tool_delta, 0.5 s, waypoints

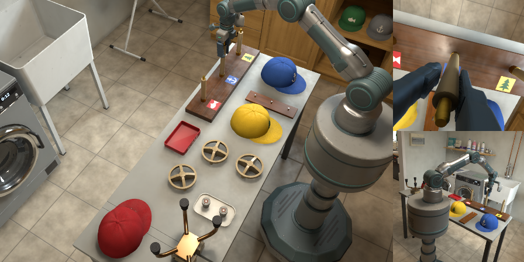R 137 1230 1435, 1 100 -1, 54 1 84, 28. Base. Camera 1422, 0 80 61, 100 0 0

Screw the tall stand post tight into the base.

R516496500499500387505 B500500500
